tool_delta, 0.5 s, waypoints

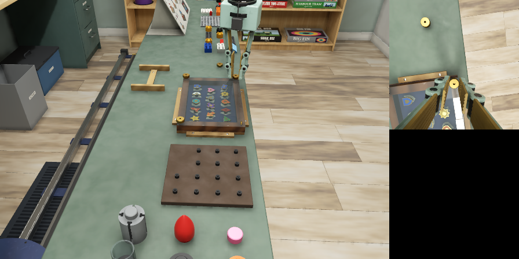R 147 527 1057, 0 100 0, 95 0 -32, 23. Base. Camera 589, 0 60 80, 100 0 0

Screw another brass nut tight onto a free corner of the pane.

R500500499500500553515 B500500500
